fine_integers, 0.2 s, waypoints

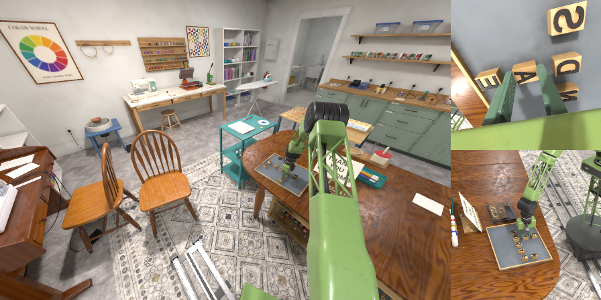R 956 113 23, 0 0 -100, 93 -37 0, 35. Base. Camera 21 228 878, 75 31 -59, 38 -93 0
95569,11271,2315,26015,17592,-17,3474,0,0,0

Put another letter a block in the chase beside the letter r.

95021,9811,5365,26010,17594,-17,2185,-18,-21,-4
